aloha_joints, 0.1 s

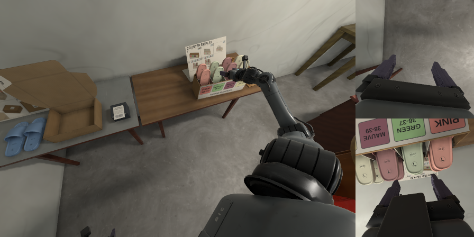R joints -28 47 53 90 -38 -25 -120, 400 -797 1031, 72 -47 -51, 54 84 -1, 84. L joints -29 7 0 133 31 -83 121, 326 328 867, 35 14 -93, -48 -82 -30, 94. Torso joints 468. Base. Head -49 60. Camera 204 -50 1584, 33 -37 -87, -75 -66 0
[-0.505, 0.128, -0.007, 2.327, 0.539, -1.457, 2.113, 1.00, -0.489, 0.823, 0.919, 1.574, -0.660, -0.434, -2.095, 0.90, 0.468, 0.000, 0.000, 0.000, -0.848, 1.051]

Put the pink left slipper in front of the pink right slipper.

done
